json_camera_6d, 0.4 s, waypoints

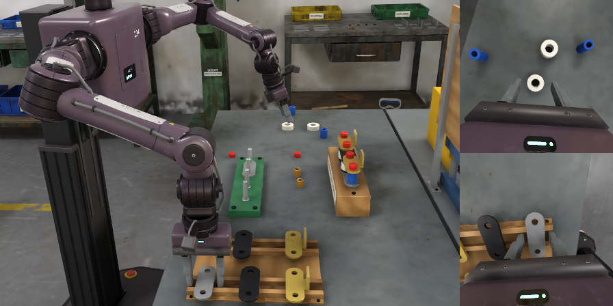R -50 255 1033, 4 91 41, -100 0 10, 51. L 201 -132 1803, 38 82 43, 15 40 -90, 62. Base. Camera 684, -4 -91 -41
{"right": {"position": [-0.050, 0.255, 1.033], "rotation": [-0.086, 0.417, -0.905, -0.995, 0.001, 0.096], "gripper": 0.051}, "left": {"position": [0.201, -0.132, 1.803], "rotation": [0.913, -0.407, -0.025, 0.154, 0.402, -0.902], "gripper": 0.062}, "base": [0.000, 0.000, 0.000]}

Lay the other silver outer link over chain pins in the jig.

{"right": {"position": [-0.050, 0.256, 1.033], "rotation": [-0.095, 0.417, -0.904, -0.995, -0.003, 0.103], "gripper": 0.013}, "left": {"position": [0.201, -0.132, 1.803], "rotation": [0.913, -0.407, -0.025, 0.154, 0.402, -0.903], "gripper": 0.062}, "base": [0.000, 0.000, 0.000]}
